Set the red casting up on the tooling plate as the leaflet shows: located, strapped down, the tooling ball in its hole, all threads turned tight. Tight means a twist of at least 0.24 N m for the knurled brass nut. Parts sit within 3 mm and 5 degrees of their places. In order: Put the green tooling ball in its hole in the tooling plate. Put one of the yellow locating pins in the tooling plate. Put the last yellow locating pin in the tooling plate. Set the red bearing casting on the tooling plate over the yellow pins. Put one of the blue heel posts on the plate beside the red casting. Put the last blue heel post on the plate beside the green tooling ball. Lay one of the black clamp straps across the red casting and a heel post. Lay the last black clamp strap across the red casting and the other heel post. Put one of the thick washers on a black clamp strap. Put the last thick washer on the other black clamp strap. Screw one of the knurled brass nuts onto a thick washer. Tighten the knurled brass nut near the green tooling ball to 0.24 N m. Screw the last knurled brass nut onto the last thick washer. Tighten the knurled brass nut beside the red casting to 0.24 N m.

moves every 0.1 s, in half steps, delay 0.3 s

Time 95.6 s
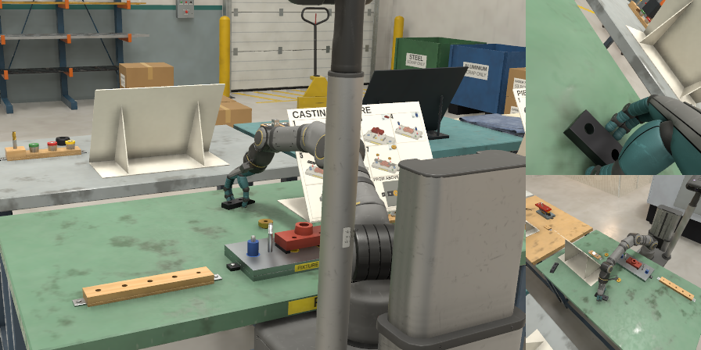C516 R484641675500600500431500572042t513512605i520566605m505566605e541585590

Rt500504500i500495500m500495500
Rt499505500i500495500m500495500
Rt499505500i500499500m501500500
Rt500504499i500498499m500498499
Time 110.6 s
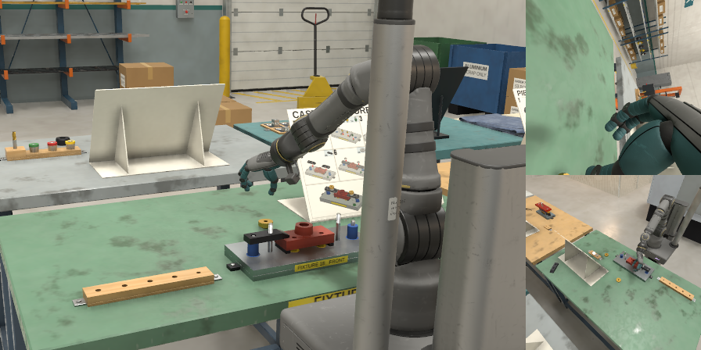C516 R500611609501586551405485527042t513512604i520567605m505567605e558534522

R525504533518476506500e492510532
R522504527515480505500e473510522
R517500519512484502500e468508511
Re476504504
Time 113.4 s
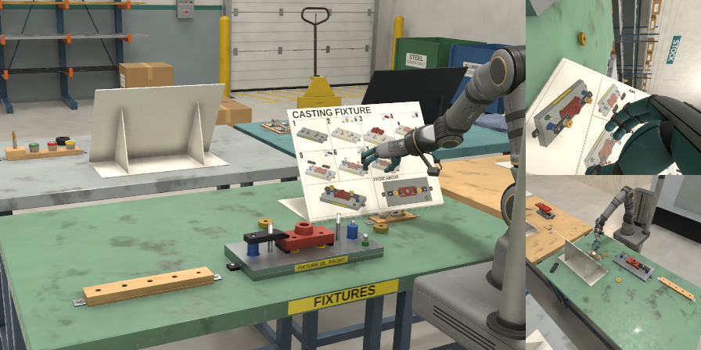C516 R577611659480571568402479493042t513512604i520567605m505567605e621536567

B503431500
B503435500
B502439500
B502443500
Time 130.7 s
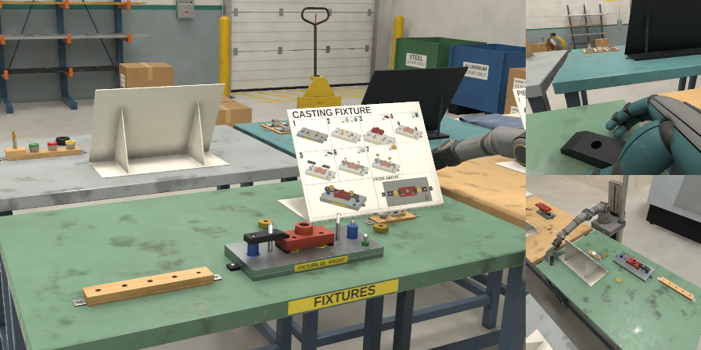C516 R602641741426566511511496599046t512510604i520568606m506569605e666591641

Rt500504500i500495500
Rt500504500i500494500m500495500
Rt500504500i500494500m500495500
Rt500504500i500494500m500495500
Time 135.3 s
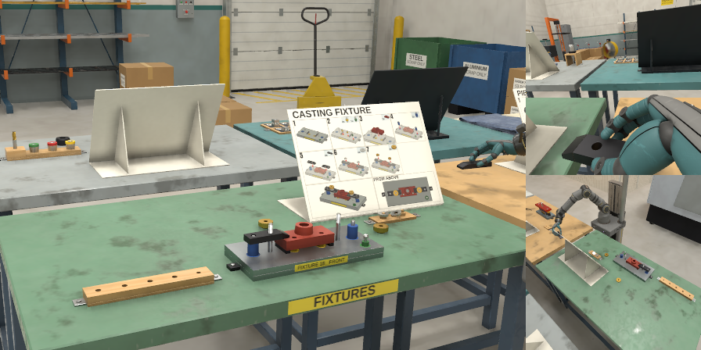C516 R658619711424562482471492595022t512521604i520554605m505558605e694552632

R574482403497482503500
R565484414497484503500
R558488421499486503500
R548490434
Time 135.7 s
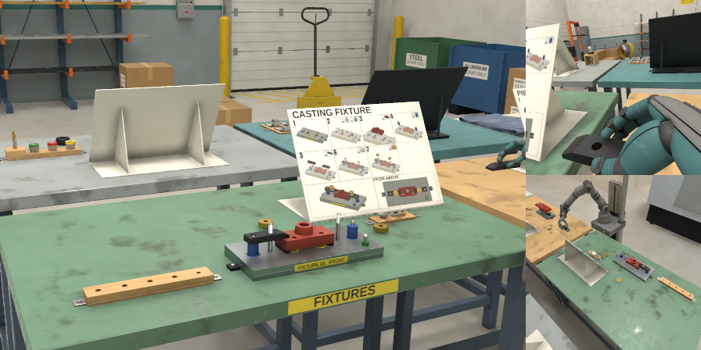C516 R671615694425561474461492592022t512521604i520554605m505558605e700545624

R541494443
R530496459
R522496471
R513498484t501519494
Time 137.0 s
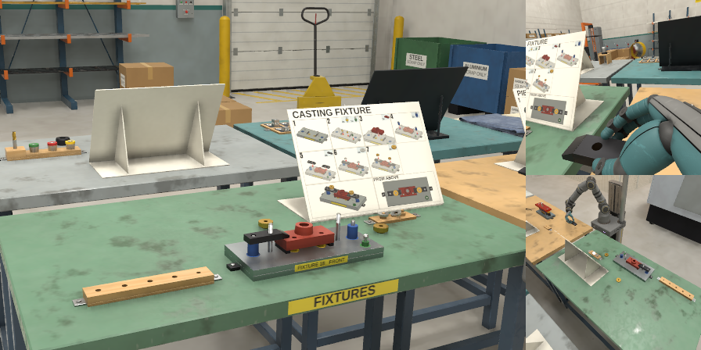C516 R684613676426560468455491589022t511522604i520554605m505558605e705539615

B499528500
R498498501 B499535500
B498542500
B498548500
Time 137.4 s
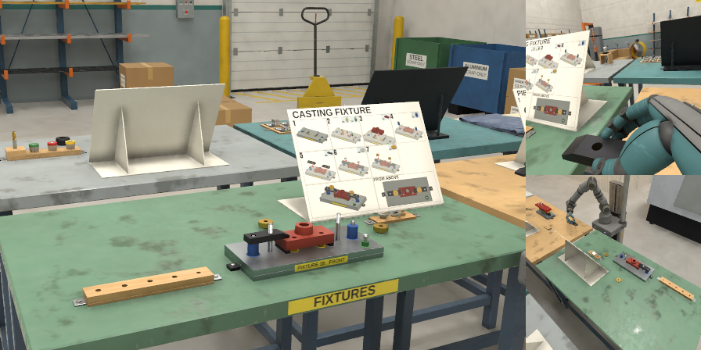C516 R680613673426560468455491589022t511522604i520554605m505558605e700539613

B498553500
B498558500
B497563500
B497567500
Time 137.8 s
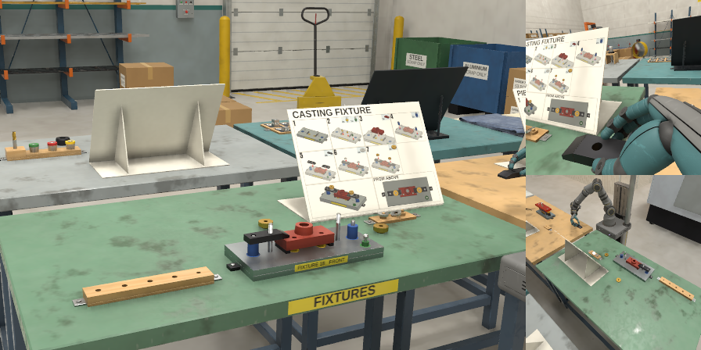C516 R665613665426560468455491589022t511522604i520554605m505558605e686539605

B497570500
B497572500
B497574501
Rt503519495m500488495 B497575501
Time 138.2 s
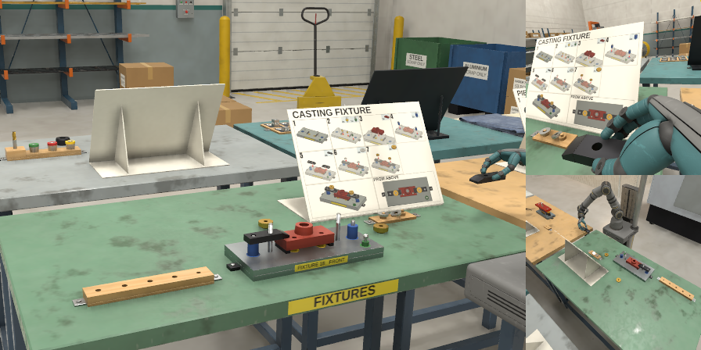C516 R642613653426560468455491589022t511522604i520554605m505558605e663539592

B497575500
B497574500
B497573500
B497571500
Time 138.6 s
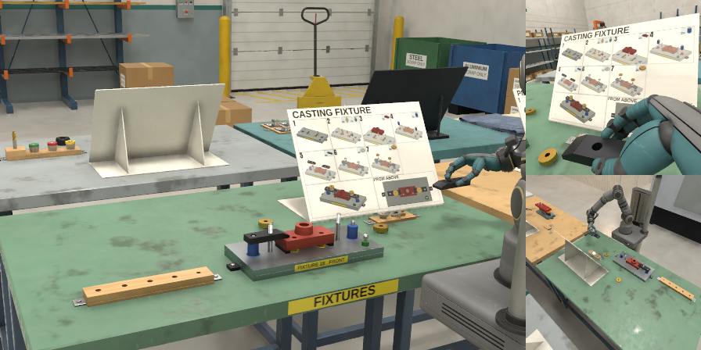C516 R615613638426560468454491589022t511521604i520554605m505558605e636539578

B497568500
B497565500
B497561500
B498556500
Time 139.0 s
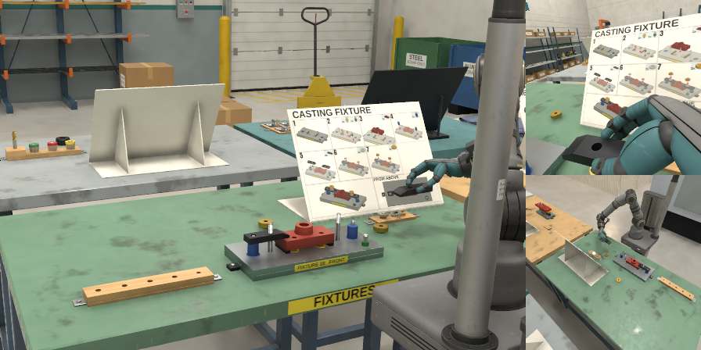C516 R588613623426560468454491589022t511521604i520554605m506558605e609539563

B498550500
B498545500
B498539500
B499532500
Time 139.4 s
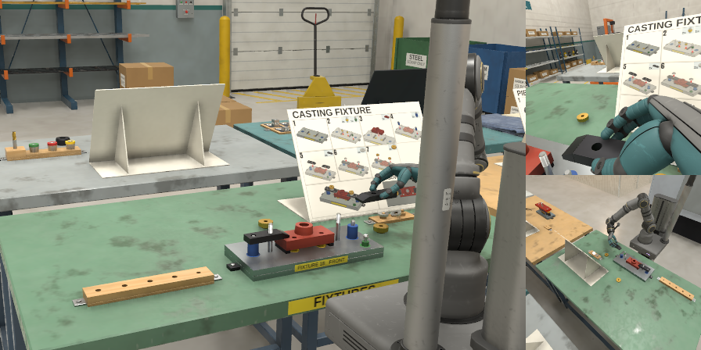C516 R565613610427560468454491589022t512521604i520554605m506558605e586539550

B499525500
B499517500
B500510500
hold
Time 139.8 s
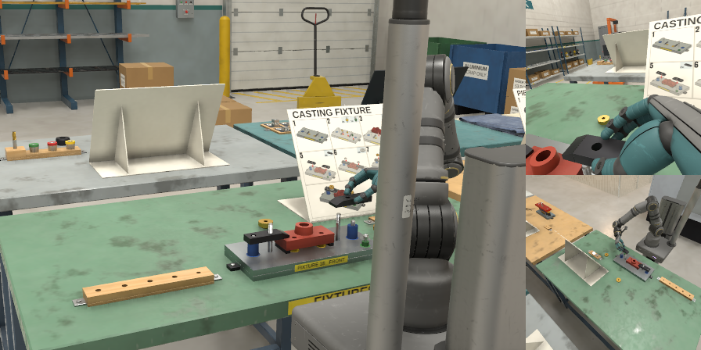C516 R550613602427560468454491589022t512521604i520554605m506558605e571539542

Rt504519494i499492498
hold
hold
hold
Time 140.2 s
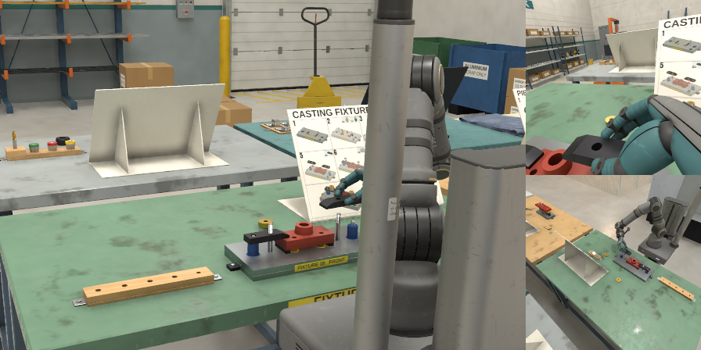C516 R546613600427560468454491589022t512521604i520554605m506558605e567539540

R503508501499500503500
R504518500
R504524500499502503500
R503522501
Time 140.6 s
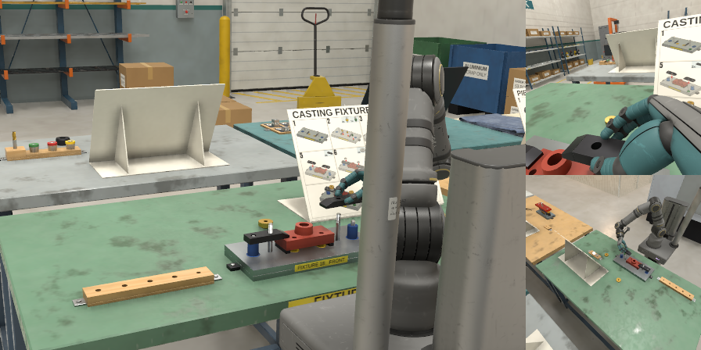C516 R546613600426560468454491589022t513521604i520554605m506558605e567539540

hold
hold
Rt501519494
hold
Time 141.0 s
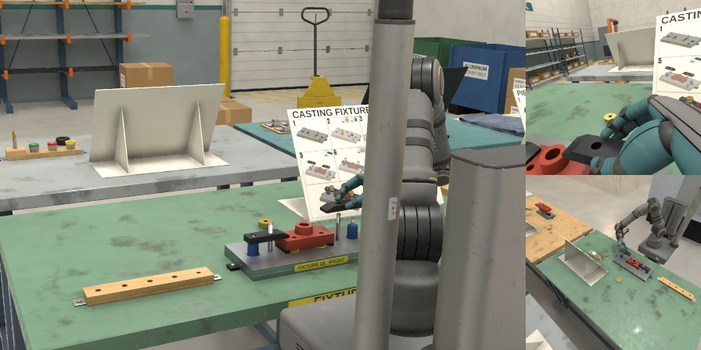C516 R547616600425559468455491589022t513521604i520554605m506558605e567541542

hold
hold
hold
R500500500
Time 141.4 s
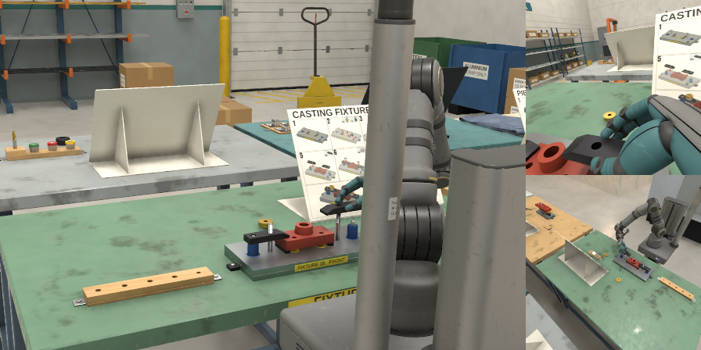C516 R547617600425559468455491589022t513522604i520554605m506558605e568541543

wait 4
R501500502498500501500
R501502502
R501506502
R500510500
R500512500
hold
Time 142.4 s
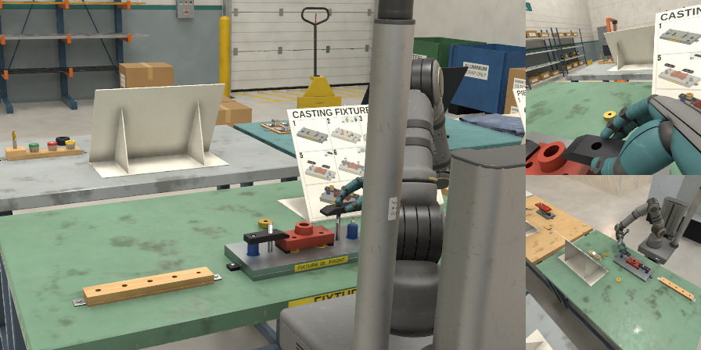C516 R547617600425558468455492589022t513522604i520554605m506558605e568541543

hold
hold
hold
R501506502
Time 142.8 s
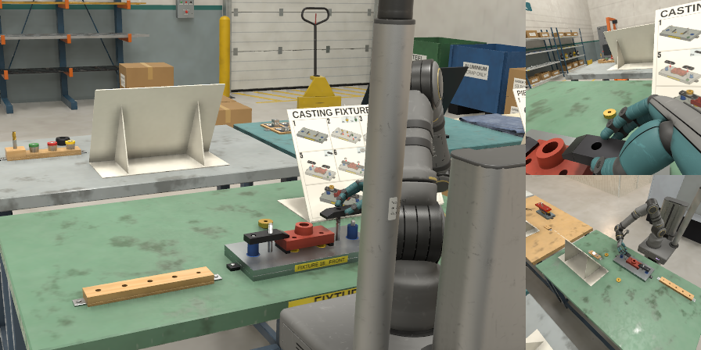C516 R547619600425558468455492589022t513522604i520554605m506558605e568542544

R501512502
R501518502
R500520500
R502522499
R502520499
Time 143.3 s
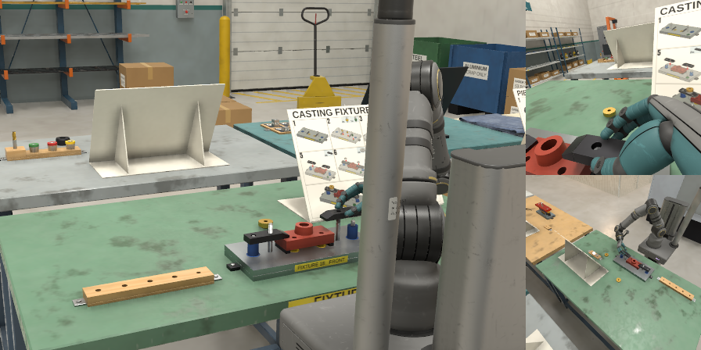C516 R547621600425558468455492589022t513522604i520554605m506558605e568542545

hold
hold
hold
R500500500
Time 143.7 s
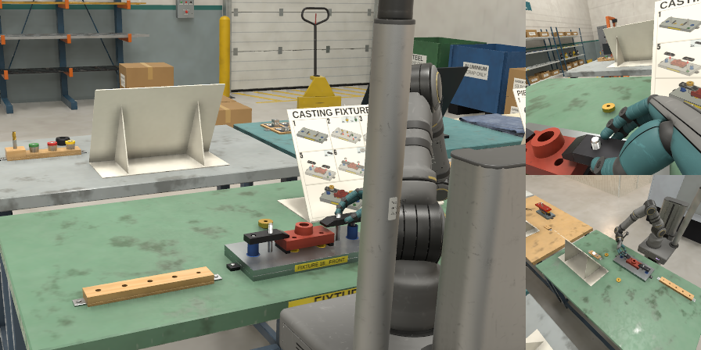C516 R547624600425558468455492589022t513522604i520554605m506558605e568544547

Rt500519494
hold
R500502500t500510498i499496499m500494498
R500508500t501500500i500501500m500499500
R501512502t502499500m500501500
Rt502499500i500502500m500501500
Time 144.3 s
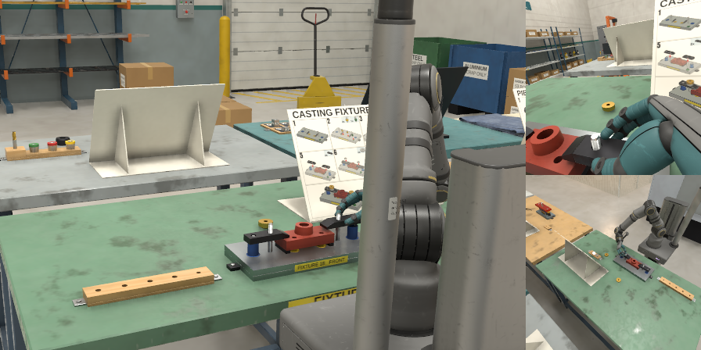C516 R547625600425558468455492589022t511522604i520554605m506558605e568544548

Rt501498500i500503500m500502500
Rt500498500i500504500m500502500
Rt500492500i500510500m500508500
Rt500493500i500510500m500506500
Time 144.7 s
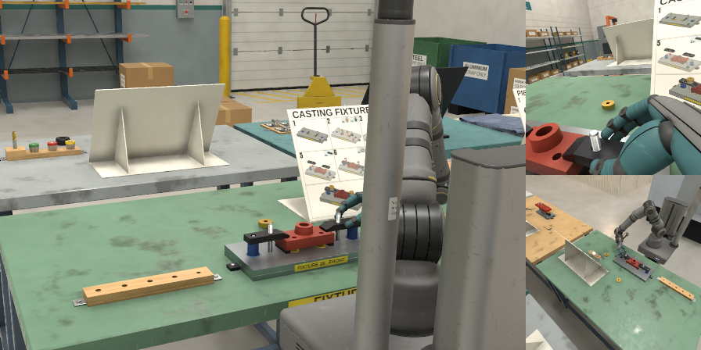C516 R547626600425558468455492589026t513519604i520555605m506560606e568545549

Rt500495500i500507500
hold
R501496502
R503478507503500497500
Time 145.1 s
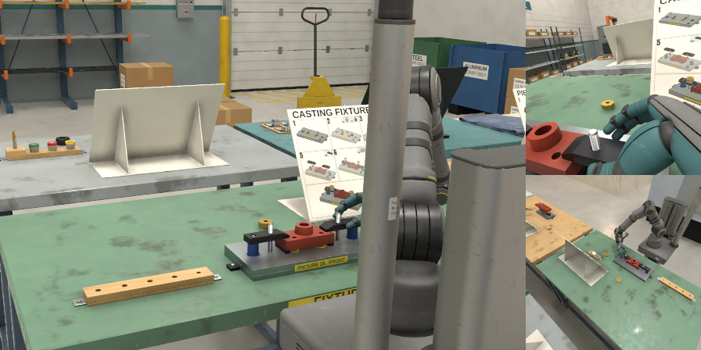C516 R547626600425558468455492589039t513514605i520564605m506566606e569545549

R510460519505502491500
R528452547511506476500
R545458574516512461500
R558472597519514448500
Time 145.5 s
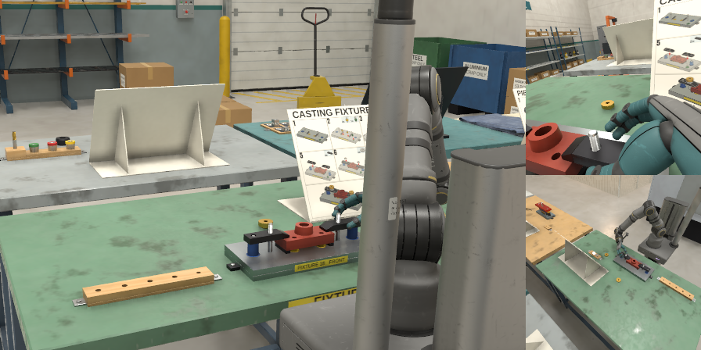C516 R547626601425558468455492589042t513512605i520566605m506567606e568545549

R563486608521516441500
R567500613519518438500
R566508615519518438500
R566512615518518436500
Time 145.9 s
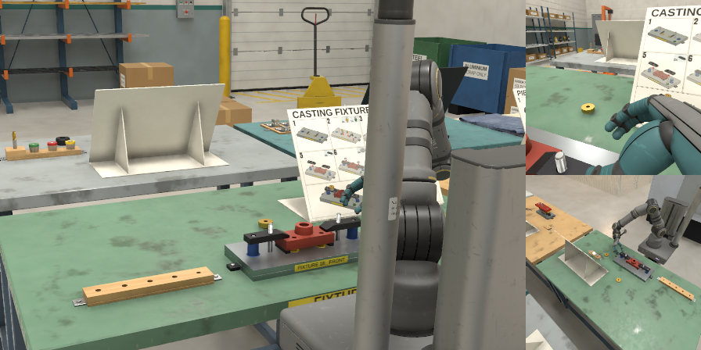C516 R554619611436573476458493590042t513512605i520566605m506567606e567542545

R565516613517518437500
R561522609515518439500
R556528600513516444500
R543534575510512457500
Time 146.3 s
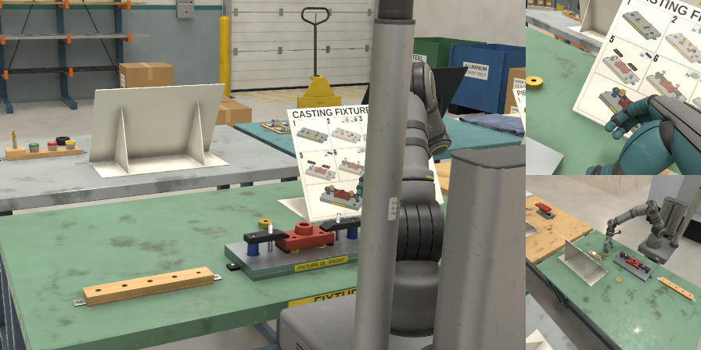C516 R565621629463592489465497594042t513512605i520566605m506567606e565544548

R527534549507508471500
R515526526504504483500
hold
hold
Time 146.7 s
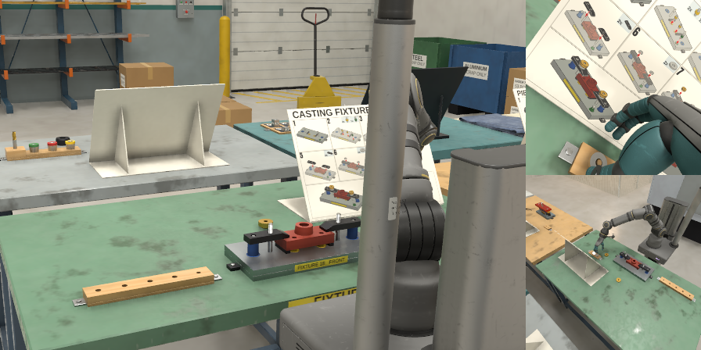C516 R576625646493600498473500596042t513512605i520566605m506567606e561550555

R500502500
hold
hold
R503518501
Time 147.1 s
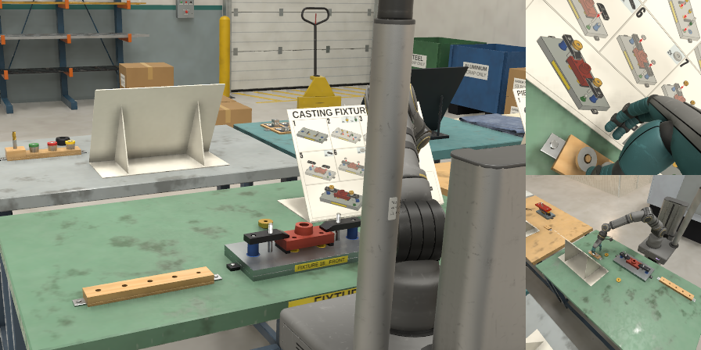C516 R578628649500600499474501597042t513512605i520566605m506567606e560552558

R505534502e501514513
R505546502e500518515
R503546501
R500538500
R500530500
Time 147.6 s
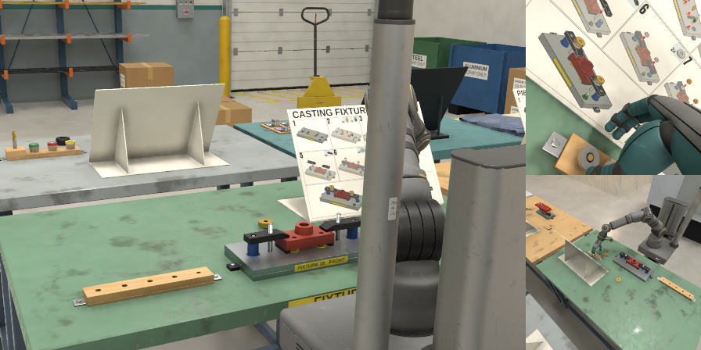C516 R578630649500600500474501597042t513512605i520566605m506567606e560553558

hold
R500508500
hold
hold
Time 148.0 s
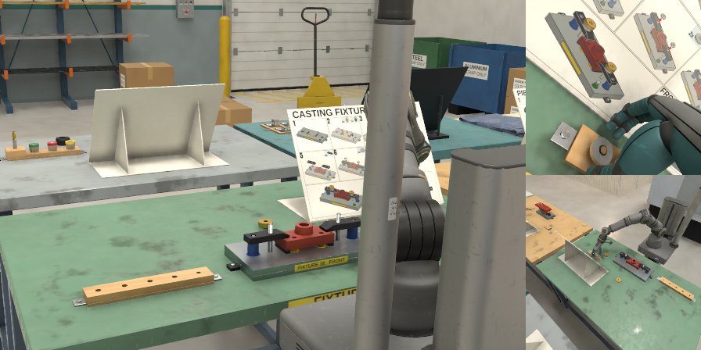C516 R578637650500600499474501597042t513512605i520566605m506567606e561556561

R500500500
hold
Rt500506500i500495500m500494500
hold
Ri500495500m500494500
Rt500505500i500495500m500494500
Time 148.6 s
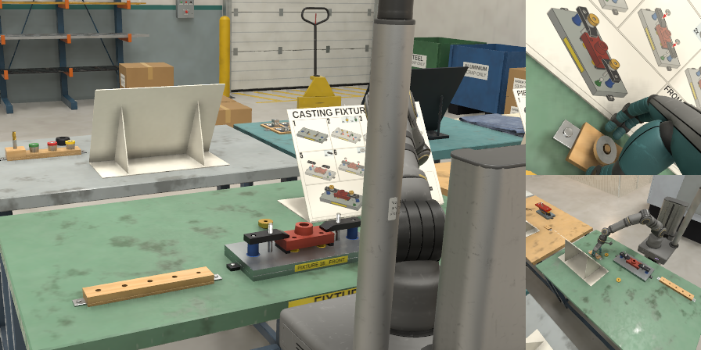C516 R578638649500600500474500597042t513512605i520566605m506567606e561556561

Rt500504500i500494500m500494500
Rt500504500i500494500m500494500
Rt500504500i500494500m500494499
Rt500502500i500494500m500498499
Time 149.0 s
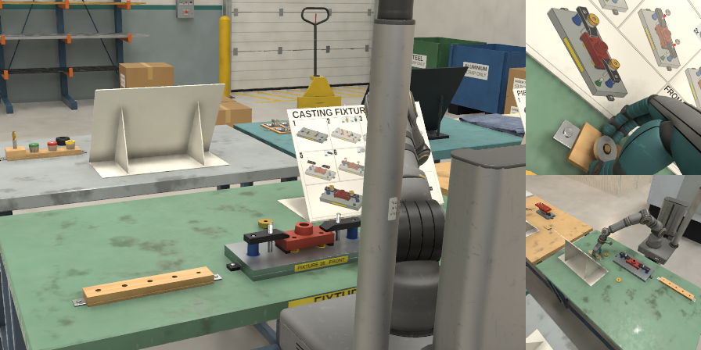C516 R578638649500600500474500597028t513519605i520560605m506559606e561556561

Rt500500499i500494500
Rt500504499i499499499m499497499
Rt501509498i499498499m499495499
Rt501510498
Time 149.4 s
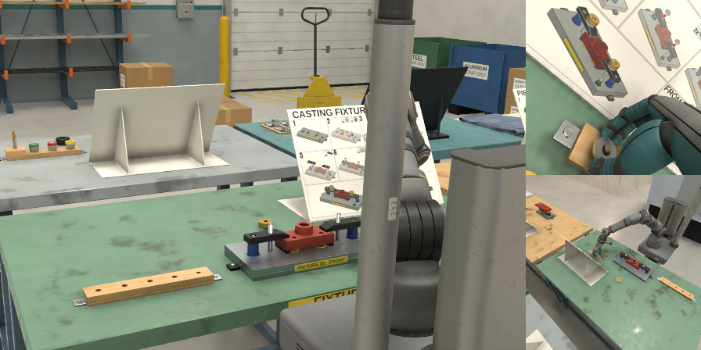C516 R578638650500600500474500597022t513520605i520554606m506555606e561556561

R500496500i500497499
R500490500m500495498
R500484500i499496499
R500476500
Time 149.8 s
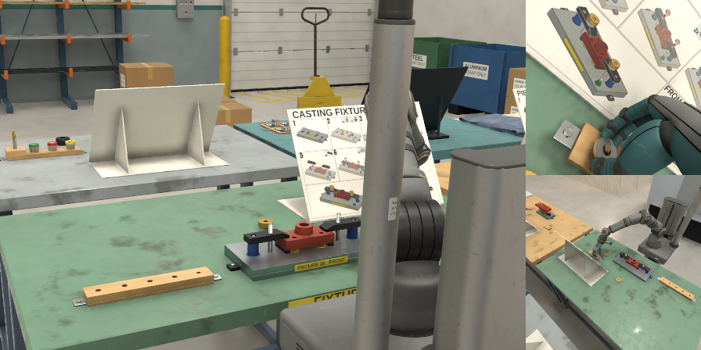C516 R578638649500600500474500597021t513521604i520554606m505555606e561556561

R500474500t500509498i499496499
R498472501
R500478500
Rt500510498
